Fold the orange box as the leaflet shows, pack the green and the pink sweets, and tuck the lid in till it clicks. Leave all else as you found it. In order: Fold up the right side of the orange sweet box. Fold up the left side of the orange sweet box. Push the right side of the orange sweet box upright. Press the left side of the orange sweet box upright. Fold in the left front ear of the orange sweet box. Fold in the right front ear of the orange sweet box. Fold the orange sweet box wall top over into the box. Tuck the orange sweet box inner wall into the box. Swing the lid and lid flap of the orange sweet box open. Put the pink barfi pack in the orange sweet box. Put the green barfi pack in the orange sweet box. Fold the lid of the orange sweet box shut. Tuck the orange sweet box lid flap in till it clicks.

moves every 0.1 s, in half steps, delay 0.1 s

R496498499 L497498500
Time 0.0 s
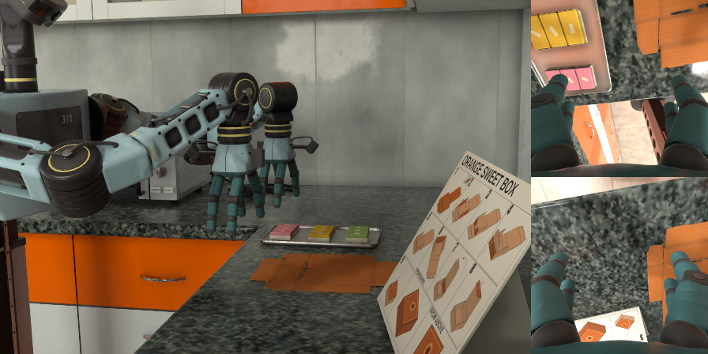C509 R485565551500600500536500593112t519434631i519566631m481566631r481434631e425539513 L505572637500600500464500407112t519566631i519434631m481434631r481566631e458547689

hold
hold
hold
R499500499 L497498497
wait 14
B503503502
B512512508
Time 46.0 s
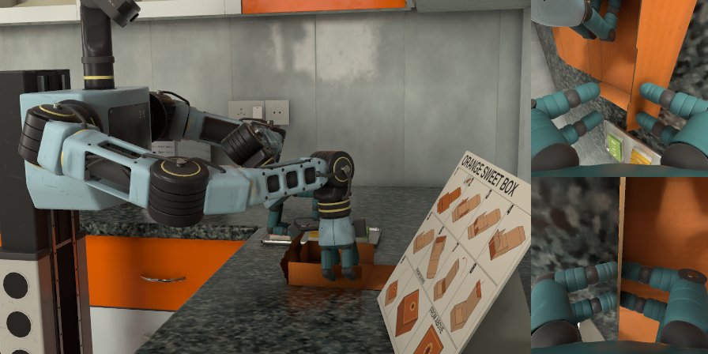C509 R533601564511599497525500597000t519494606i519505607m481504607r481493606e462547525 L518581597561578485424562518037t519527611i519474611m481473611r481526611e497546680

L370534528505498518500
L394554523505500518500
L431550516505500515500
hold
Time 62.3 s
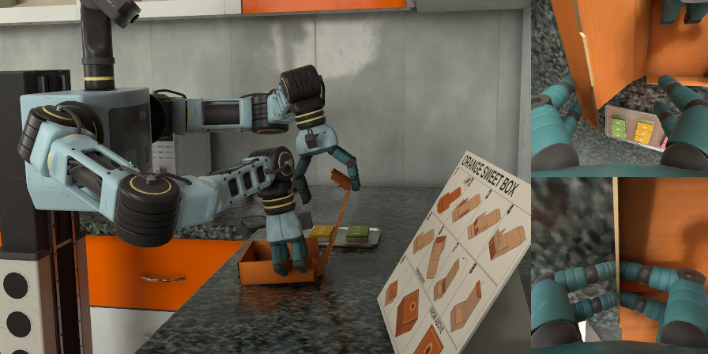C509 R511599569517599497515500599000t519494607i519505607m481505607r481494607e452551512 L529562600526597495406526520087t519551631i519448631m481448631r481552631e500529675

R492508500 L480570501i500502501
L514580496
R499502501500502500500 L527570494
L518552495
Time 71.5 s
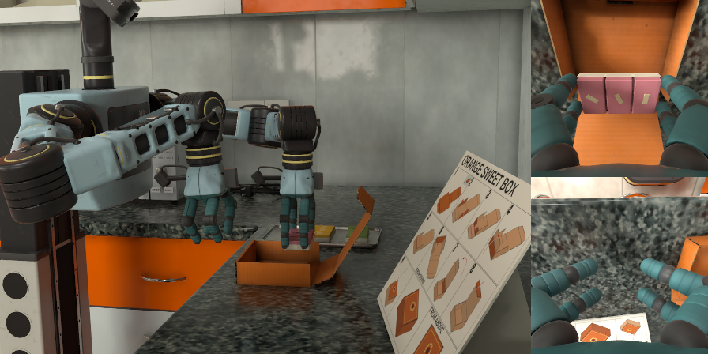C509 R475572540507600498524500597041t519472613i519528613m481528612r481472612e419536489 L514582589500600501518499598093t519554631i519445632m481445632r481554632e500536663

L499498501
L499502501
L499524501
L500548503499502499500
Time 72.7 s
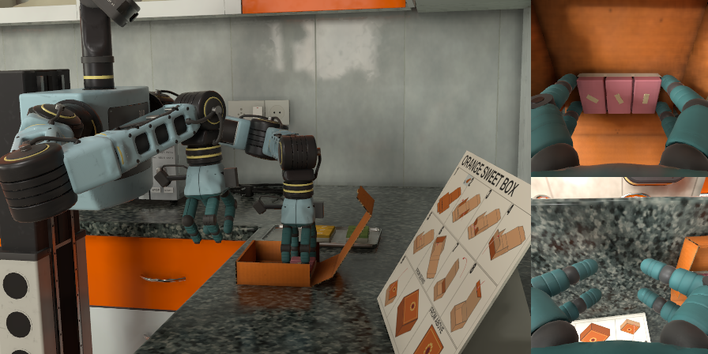C509 R475572540507600498523500597041t519472613i519528613m481528612r481472612e419536489 L514597589500600500519500598093t519554631i519445632m481445632r481554632e499543664

hold
L499498501
Lt500493502i500511502m500512502r500489502
Lt500498501i500504501m500504501r500496501
L499500501t500501500i500499500m500499500r500501500
Lt500503500i500497500m500497500r500503500
Lt500505500i500495500m500495500r500505500
Lt500512500i500491500m500490500r500510500
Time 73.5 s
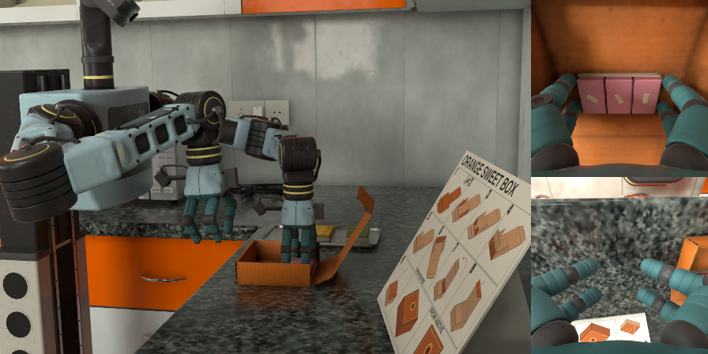C509 R475572540507600498523500597041t519472613i519528613m481528612r481472612e419536489 L514597589500600500519500598098t519557631i519442632m481443632r481557632e498543664

Lt500509500
Li500495499m500495499
Lr500502499
hold
L497498503
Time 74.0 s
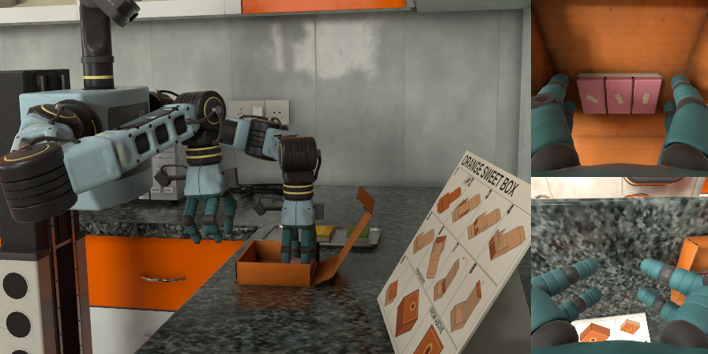C509 R475572540507600498523500597041t519472613i519528613m481528612r481472612e419536489 L514597589500600500519500598112t519567632i519434631m481435631r481566631e498543664

L497496503
hold
L500494503
L500488503
L500468503
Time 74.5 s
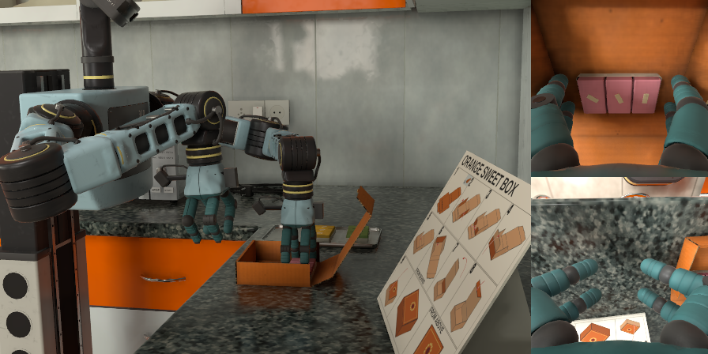C509 R475572540507600498523500597041t519472613i519528613m481528612r481472612e419536489 L514597589500600500519500598112t519567632i519434631m481434631r481566631e499543664

L497444503
L497422503
L499414501
L497436503
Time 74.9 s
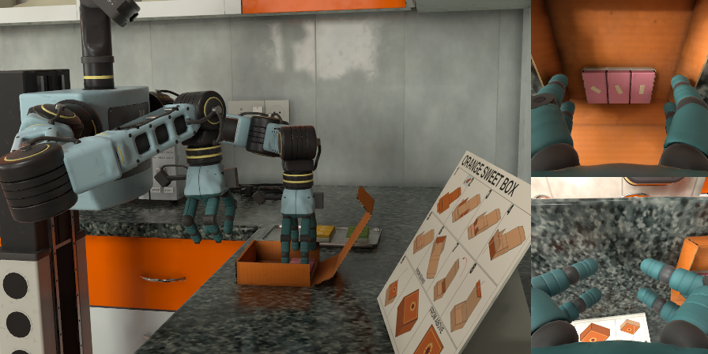C509 R475572540507600498523500597041t519472613i519528613m481528612r481472612e419536489 L514590589501600500519500598112t519566632i519434631m481434631r481566631e499540664

L499462501e503478497
hold
hold
hold
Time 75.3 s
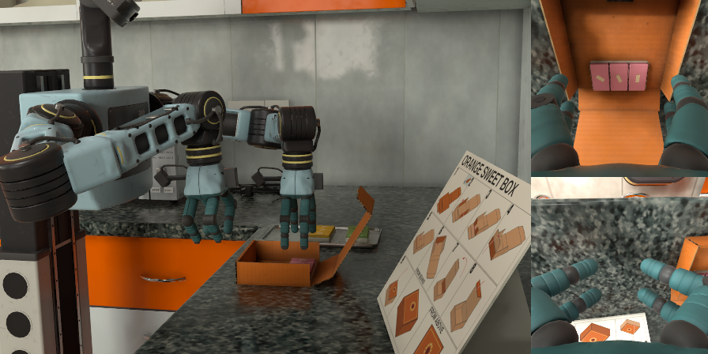C509 R475572540507600498523500597041t519472613i519528613m481528612r481472612e419536489 L514582589500600500519500598112t519566632i519434631m481434631r481566631e500536664

hold
L522500544t500497500i500504501m500504501r500496501
L546500587t500494502i500510503m500510503r500490503
L566500624t500498500i500503501m500504501r500497501
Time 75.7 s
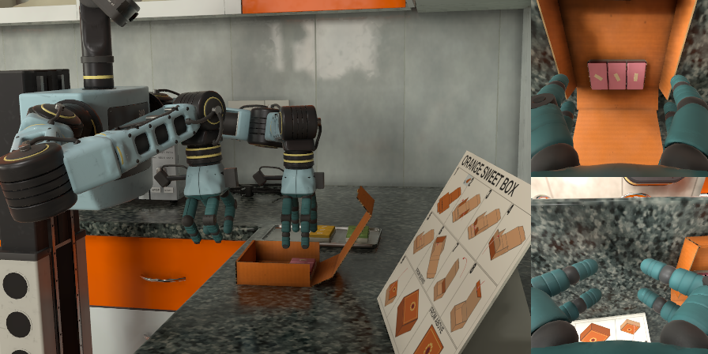C509 R475572540507600498523500597041t519472613i519528613m481528612r481472612e419536489 L515582591501600500519500598112t519565632i519435631m481436631r481565631e500536664

L574500639t500495501i500508502m500508502r500492502
L575500643t500501500i500499500m500500499r500501500
L575502643t500496501i500507501m500506501r500493501e482492597
L575502641501498501500t500503498i500495498m500494498r500505498
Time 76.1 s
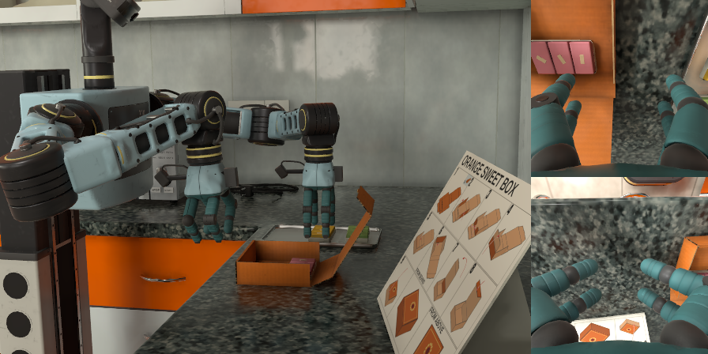C509 R475572540507600498523500597041t519472613i519528613m481528612r481472612e419536489 L527582612500600499519501598104t519562633i519441633m481442633r481559633e499537681

L575502641
L577500642
L577500642
L575500643501498499500
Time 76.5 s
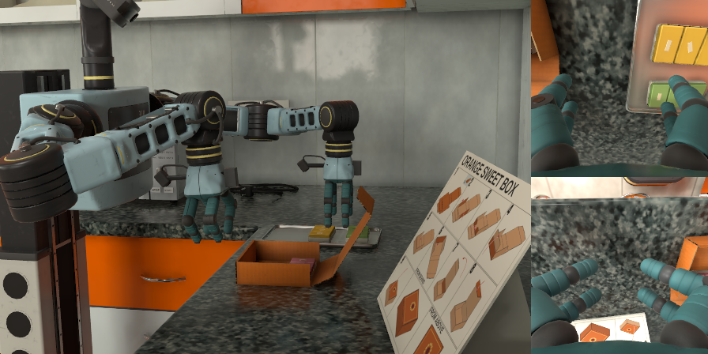C509 R475572540507600498523500597041t519472613i519528613m481528612r481472612e419536489 L540583633499600499519501598110t519564631i519438631m481437631r481563631e496536694

L571502634
L550502599501498499500
hold
L510498522
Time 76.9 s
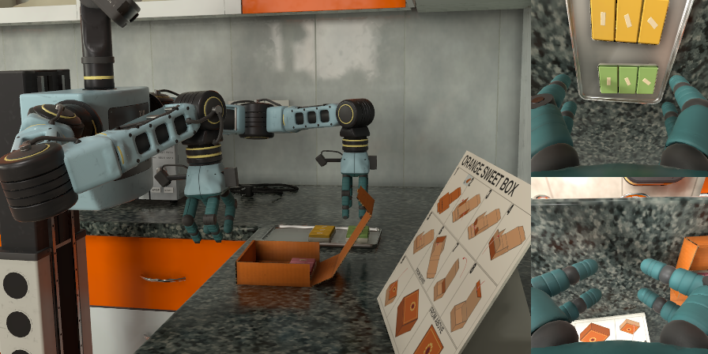C509 R475572540507600498523500597041t519472613i519528613m481528612r481472612e419536489 L550583653499600499518501598111t519564631i519437631m481437631r481563631e492535702

hold
L499498501
hold
L497504500
L499526501
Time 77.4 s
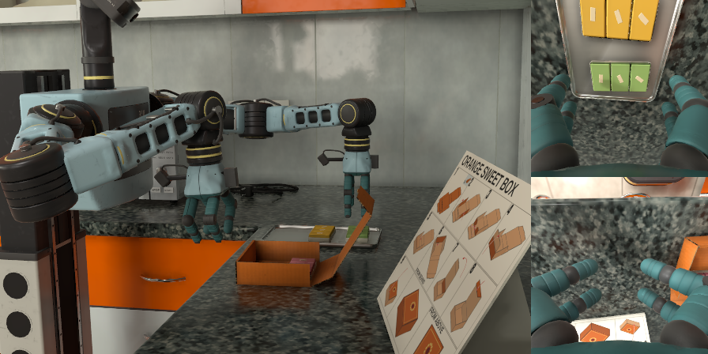C509 R475572540507600498523500597041t519472613i519528613m481528612r481472612e419536489 L551583654500600500518500598111t519564631i519437631m481437631r481563631e492535703

L499550501500502500500e500512497
L499564501
L499562501
L497552500
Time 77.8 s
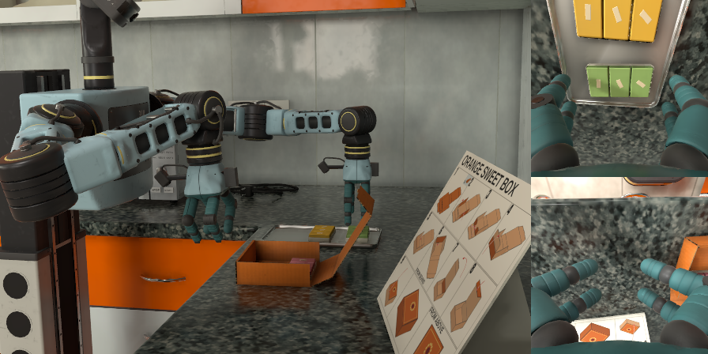C509 R475572540507600498523500597041t519472613i519528613m481528612r481472612e419536489 L551589654500600500518500598111t519564631i519437631m481437631r481563631e492536703

L497538500
L497524500
hold
hold
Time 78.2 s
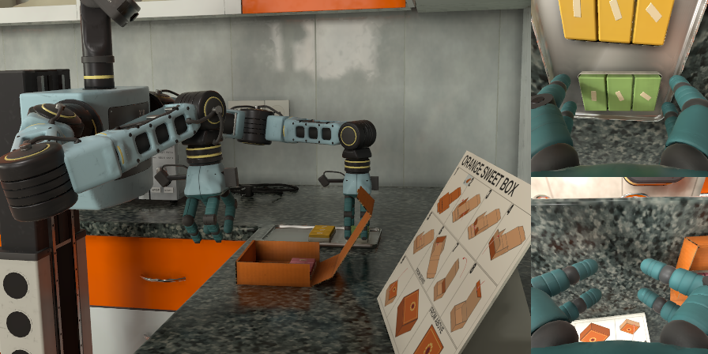C509 R475572540507600498523500597041t519472613i519528613m481528612r481472612e419536489 L551596654500600500519500598111t519564631i519437631m481437631r481563631e492539702

hold
Lt500494500i500506500m500505500r500494500
L499500501i500510500r500490500
Lt500494500i500506500m500505500r500493500
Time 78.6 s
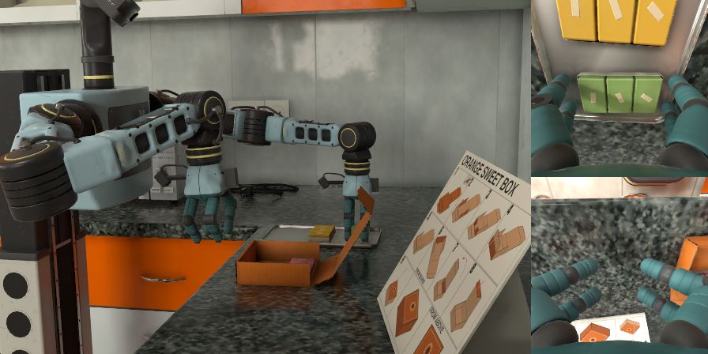C509 R475572540507600498523500597041t519472613i519528613m481528612r481472612e419536489 L551597654500600500519500598106t519561631i519439631m481439631r481562631e492539702

Lt500494500i500504500m500505500r500494500
Li500499500m500505500r500500501
Lt500498500i500501500m500501500r500498500
Lt500496501i500509501m500507501r500491501
Lt500491502i500516502m500513503r500485502
L497494500t500489502i500519502m500517503r500483502
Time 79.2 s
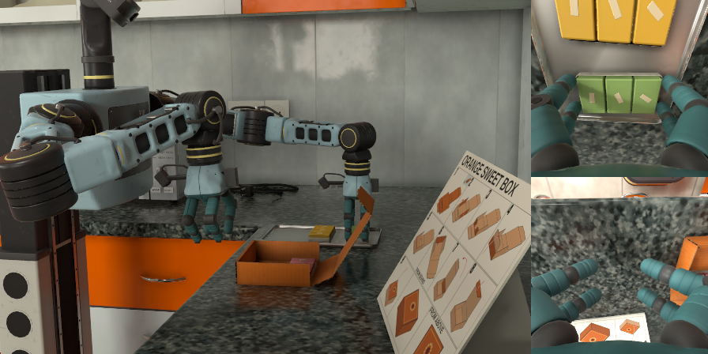C509 R475572540507600498523500597041t519472613i519528613m481528612r481472612e419536489 L551597654500600500519500598095t519555631i519444631m481444631r481555631e492539702

L497472500
L497446500
L500424500
L497418500
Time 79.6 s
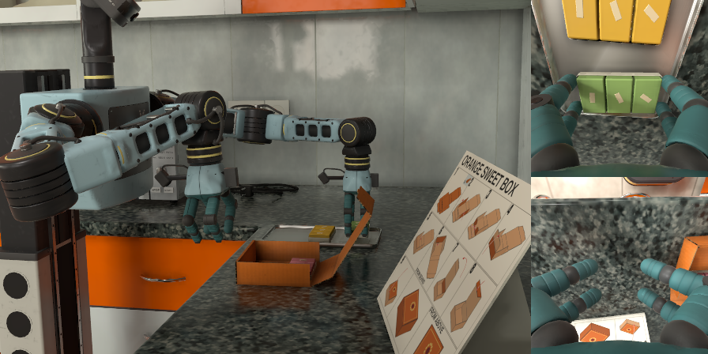C509 R475572540507600498523500597041t519472613i519528613m481528612r481472612e419536489 L551592654500600500519500598093t519554631i519445631m481445632r481554631e492538703

L497436500
L497462500
hold
hold
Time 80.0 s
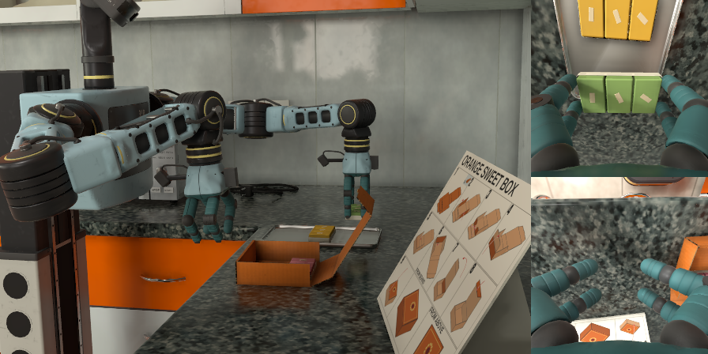C509 R475572540507600498523500597041t519472613i519528613m481528612r481472612e419536489 L551583654500600500519500598093t519554631i519445631m481445632r481554631e492535703

hold
hold
L464498459
L431498419e505498491
L402498382500502500500e510504480
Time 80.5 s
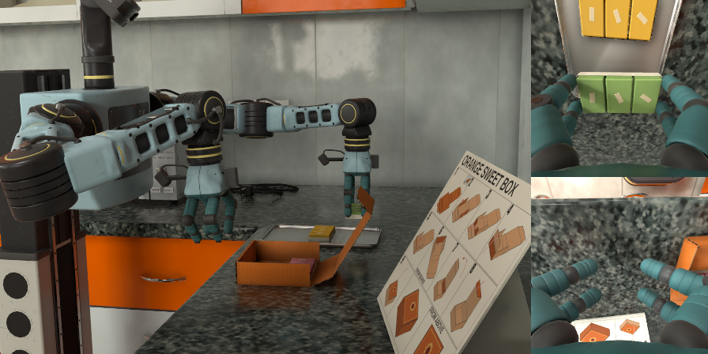C509 R475572540507600498523500597041t519472613i519528613m481528612r481472612e419536489 L551583653500600500518500598093t519554631i519445631m481445632r481554631e492535703

L391496370e517504467
L387496366
L387496366
L387498366
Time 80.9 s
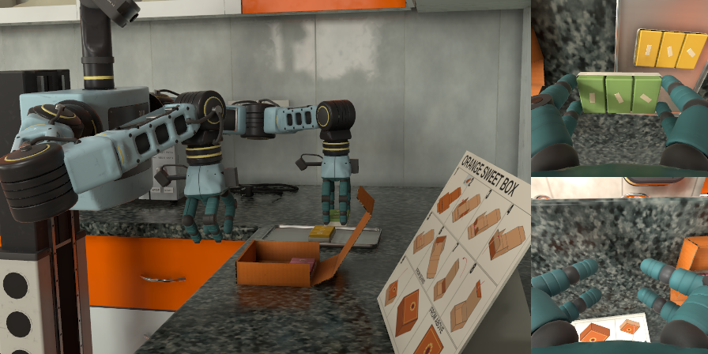C509 R475572540507600498523500597041t519472613i519528613m481528612r481472612e419536489 L535583635501600500519500598093t519554631i519445631m481445632r481554631e494535699

L385498364499502501500
L385498364
L384496366e522504398
L385496367499500501500
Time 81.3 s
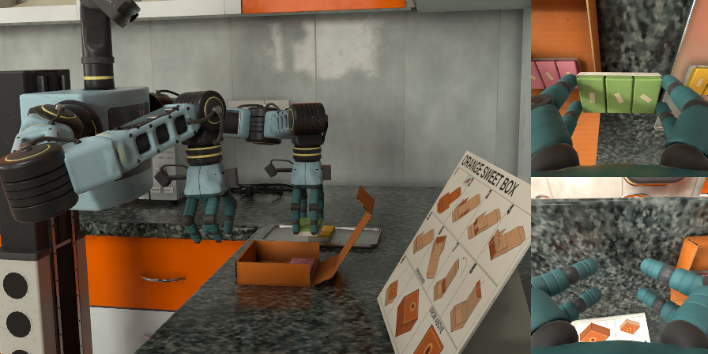C509 R475572540507600498523500597041t519472613i519528613m481528612r481472612e419536489 L518582614500600500520500598093t519554631i519445631m481445632r481554631e498537687

L391496373500498500500
L420498406
L452498446
hold
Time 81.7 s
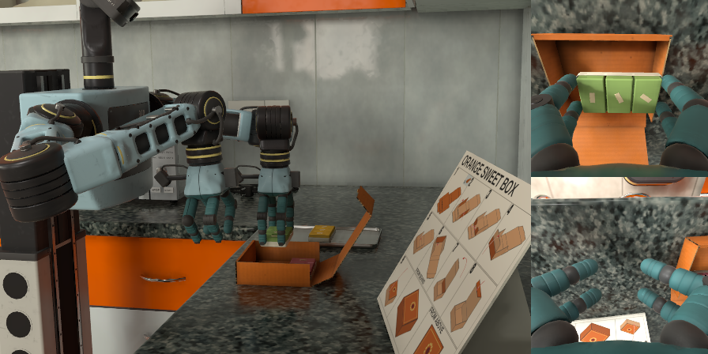C509 R475572540507600498523500597041t519472613i519528613m481528612r481472612e419536489 L501582594500600501519499598093t519554631i519445631m481445632r481554631e500537669

hold
hold
L497498503499500501500
hold
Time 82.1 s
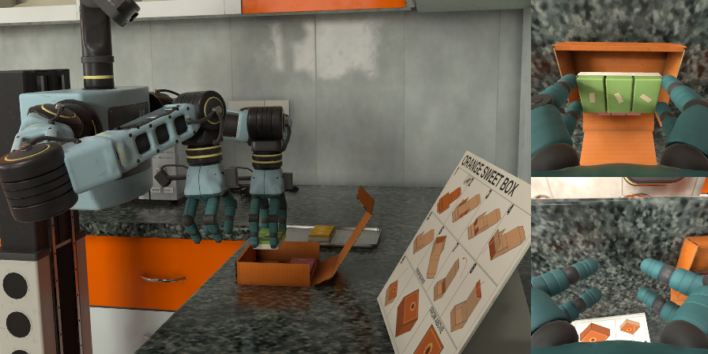C509 R475572540507600498523500597041t519472613i519528613m481528612r481472612e419536489 L499582592500600501519499598093t519554631i519445631m481445632r481554631e500538667

hold
L500526503
L500550503
L500568503499500499500
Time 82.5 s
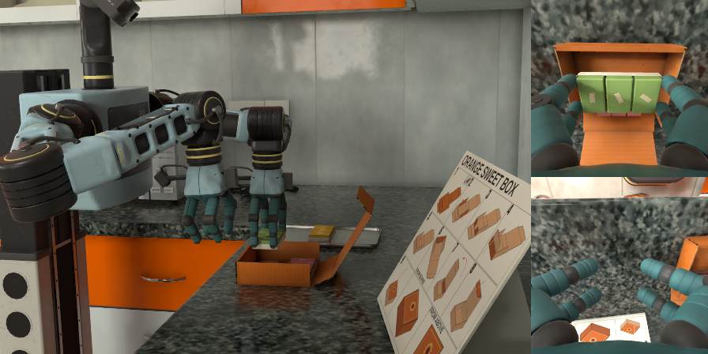C509 R475572540507600498523500597041t519472613i519528613m481528612r481472612e419536489 L499582591500600500519500598093t519554631i519445631m481445632r481554631e500538667

L500566503
L499558501
L500546503
L497530503
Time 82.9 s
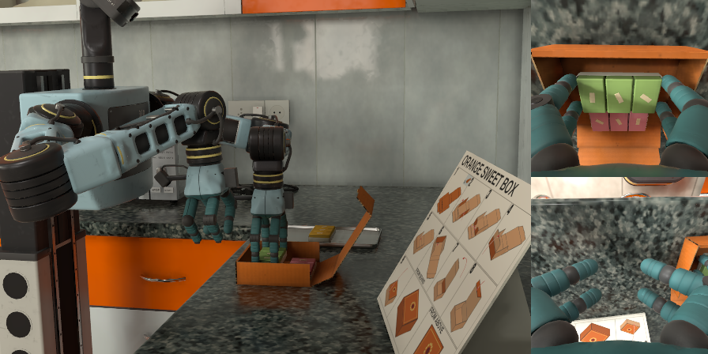C509 R475572540507600498523500597041t519472613i519528613m481528612r481472612e419536489 L499593591500600500519500598093t519554631i519445631m481445632r481554631e499543668

L497516503m500514502r500484502
hold
hold
hold
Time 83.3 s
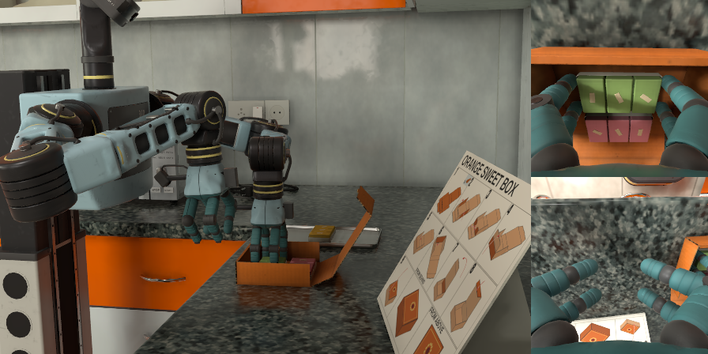C509 R475572540507600498523500597041t519472613i519528613m481528612r481472612e419536489 L499597591500600500519500598093t519554631i519445631m481445632r481554632e498545668

Lt500493501i500513501m500511501r500488501
Lt500498501i500504501m500504501r500496501
L500500503t500501500i500499500m500499500r500501500
Lt500503500i500497500m500497500r500503500
Lt500505500i500495500m500495500r500505500
Lt500512500i500490500m500491500r500511500
Lt500509500r500509500
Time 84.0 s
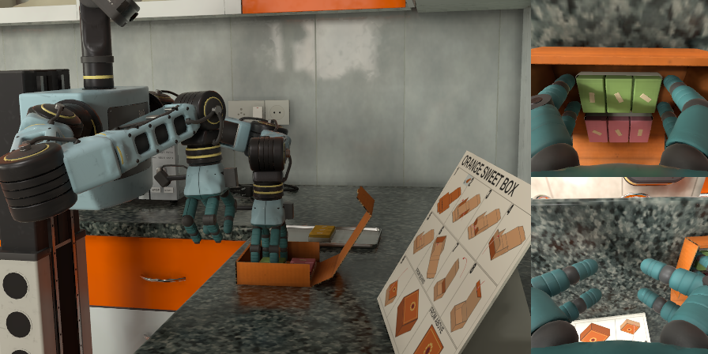C509 R475572540507600498523500597041t519472613i519528613m481528612r481472612e419536489 L499597592500600500519500598102t519559631i519441631m481441632r481558632e498545668

Li500495500
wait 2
L499498501
hold
L499496501
L499494501
L497488503
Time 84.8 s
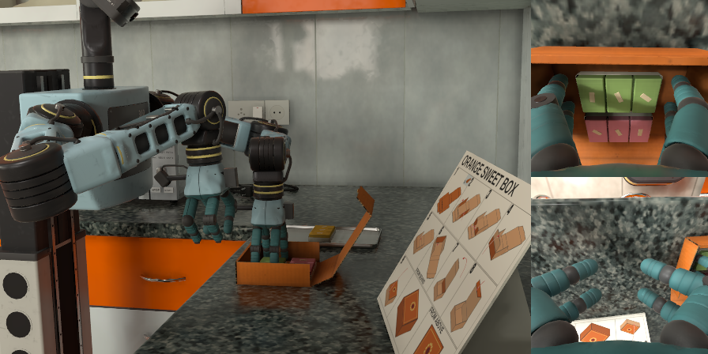C509 R475572540507600498523500597041t519472613i519528613m481528612r481472612e419536489 L499597591500600500519500598112t519567631i519434631m481434632r481566631e498545668

L497468503
L497444503
L499422501
L499416501e508458494
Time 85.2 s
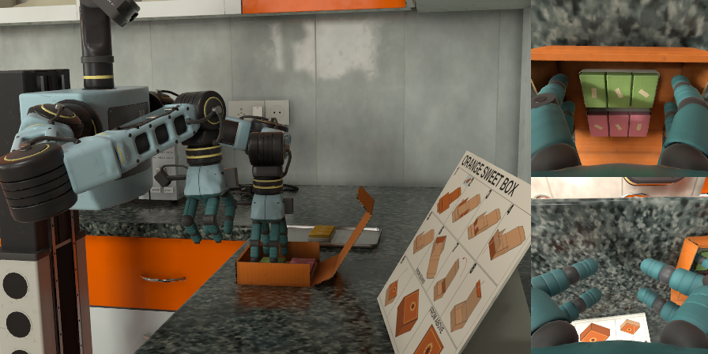C509 R475572540507600498523500597041t519472613i519528613m481528612r481472612e419536489 L499593592500600500519500598112t519567631i519434631m481434632r481566631e499543668

L499436501
L499462501
hold
hold
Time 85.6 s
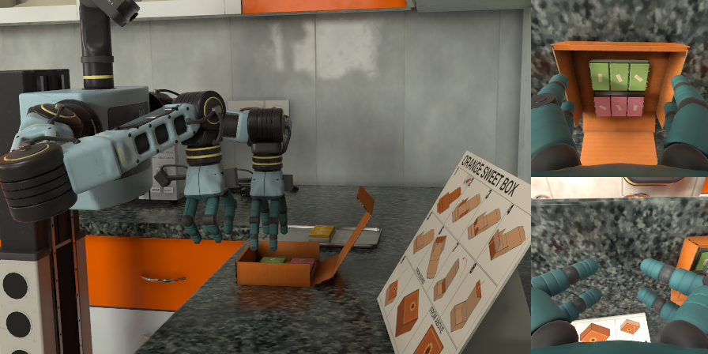C509 R475572540507600498523500597041t519472613i519528613m481528612r481472612e419536489 L499583591500600500519500598112t519567631i519434631m481434632r481566631e500538667

hold
hold
Rt500503497i500497497m500497497r500503497 L527458506497462492500t500488500i500512500m500512500r500488500
L558418507492424482500
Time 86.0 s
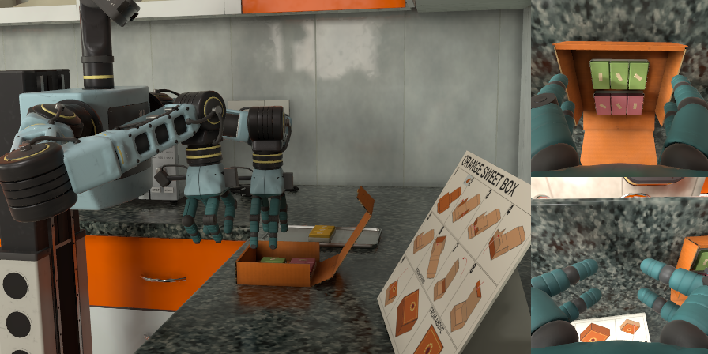C509 R475572540507600498523500597041t519472613i519528613m481528612r481472612e419536489 L499582591500600500518500598112t519566631i519434631m481434632r481566631e500537667

L588394510483388474500t500489499m500510499
Rt500504498i500497498m500497498r500503498 L603394512477372471500t500490499i500510499m500509499r500491499
Rt500504499i500496499m500496499r500504499 L610408513470362470500t500489499i500510499m500510499r500490499
Rt500505500i500496500m500495500r500505500 L614418514466358469500t500495500i500509499m500510499r500490499e502466507
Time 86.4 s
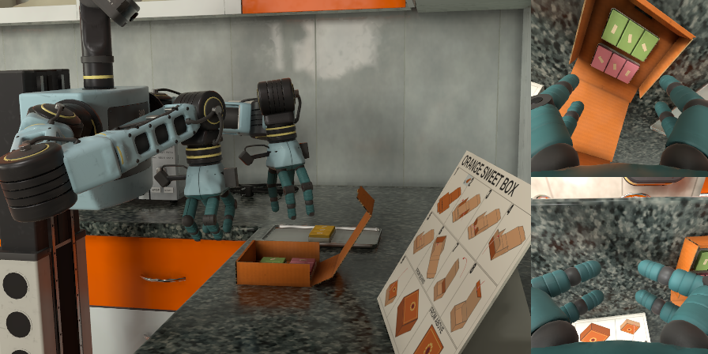C509 R475572540507600498523500597033t519476609i519525609m481525609r481475609e419536489 L513567592514599496463509593087t519551631i519448631m481448631r481553632e500532669

Rt500505500i500495500m500495500r500505500 L615426512457358470500t500495500i500505500m500504500r500496500e500470508
R500502508501500501500t500505500i500495500m500495500r500505500 L617438511452366467500m500501500r500499500
R518516543506498503500t500505500i500495500m500495500r500505500 L619480502456398465500t500493501i500507501m500506501r500494501
R535532583512494505500t500505500i500495500m500495500r500505500 L614528495467436465500t500499500i500501500m500502500r500498500
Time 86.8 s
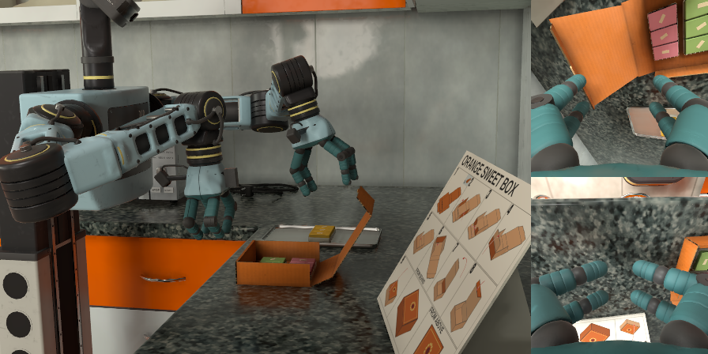C509 R475572540507600499523500597022t519482609i519520609m481519609r481481609e419536489 L532556593534594493414534539074t519545631i519455631m481454631r481547631e501527670

R552546619516492506500t500505500i500495500m500495500r500505500e609544550 L586568494483470477500
R558552636519492506500t500505500i500495500m500495500r500505500 L552586496494488492500
R551556632520494505500t500505500i500495500m500495500r500505500 L521590500500498506500
R537560617523496502500t500505500i500495500m500495500r500505500 L503584500502500513500
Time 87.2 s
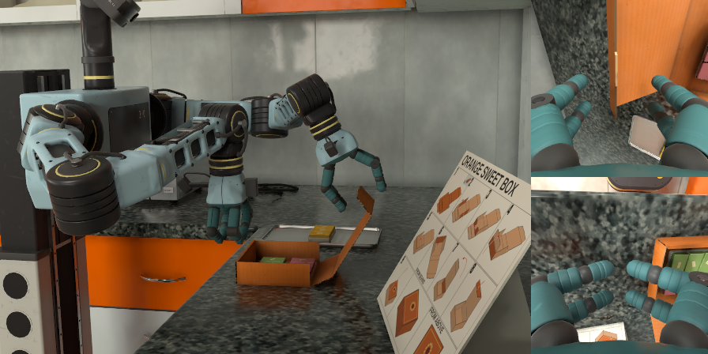C509 R484579557503600507520493598010t519488609i519514609m481514609r481486609e433542495 L545565592545589492413546516072t519544631i519456631m481456631r481544631e501531669

R522562590524498497500t500505500i500495500m500495500r500505500 L490562502
R510562563521498495500t500505500i500495500m500495500r500505500 L480536504500502508500
R505558537515500495500t500504500i500495500m500495500r500505500 L469506507500502506500
R500550518i500495500m500495500r500505500 L458486508502502510500e500494508
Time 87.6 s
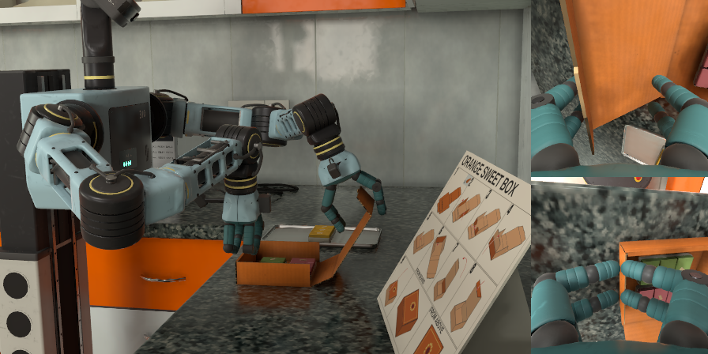C509 R488589571503598518518482597000t519494609i519509609m481508609r481492609e441549502 L544574592540591493410540517072t519544631i519456631m481456631r481544631e500535669

R499534507t500504497i500494496m500495496r500505496 L444470511502500515500e502484507
Rt500502499i500497498m500497498r500503498 L430462512504500522500
R499508501 L416460516506500527500
Rt500502499m500498499 L406462518506500529500
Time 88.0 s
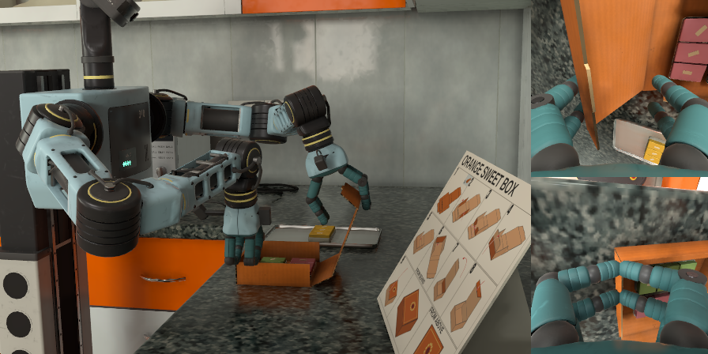C509 R488593573504598521518479596000t519495609i519506608m481506608r481494609e440552502 L535570594532594494407533518072t519544631i519455631m481455631r481544631e500534670

Rr500502499 L399470519506500529500e502480507
Rt500501499i500499500 L396478520506500529500e502466513
Rr500501499 L392492521506500527500e501464520
R497502497497500500500t500501499m500499499 L395502521504500522500e500478521
